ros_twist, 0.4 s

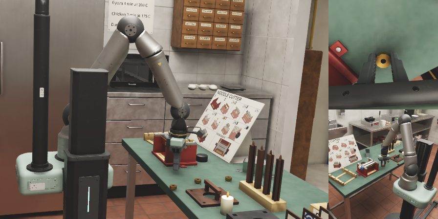R -75 -373 877, 0 -1 -100, -84 54 0, 23. Camera -1562 329 1407, 90 -38 -18, -38 -92 7

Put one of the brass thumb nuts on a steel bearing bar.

twist: {linear: {x: 0.055, y: 0.003, z: 0.169}, angular: {x: 0.00, y: 0.00, z: 0.00}}
gripper: {position: 0.000}
